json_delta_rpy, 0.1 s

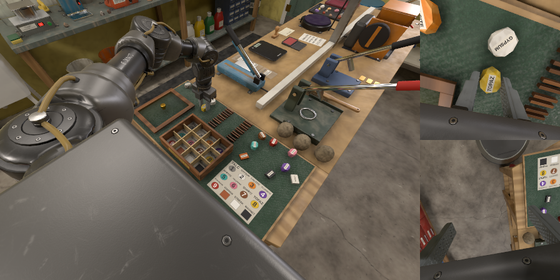R 326 -209 415, 0 0 -100, 0 100 0, 110. L 570 505 37, 0 0 -100, 3 -100 0, 32. Base. Head 42 55. Camera 104 48 682, 42 38 -82, 67 -74 0

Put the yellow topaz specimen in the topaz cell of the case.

{"left": {"position": {"x": 0.2, "y": 0.2, "z": 13.9}, "grip": 0.20}}
